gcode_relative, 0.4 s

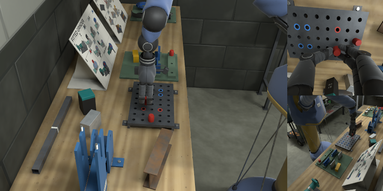R 644 -303 77, -1 0 -100, 33 94 -1, 11, tips 0 -16 176, 15 18 178, -15 17 178. Camera 957 667 868, -24 -76 -61, -96 28 3

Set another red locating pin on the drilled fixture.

G91 G1 X1.4 Y0.7 Z-7.4 A0.0 B0.0 C0.0 S0.0
M100 (thumb) 0.0 -0.4 1.7
M100 (index) 0.0 -1.0 -0.2
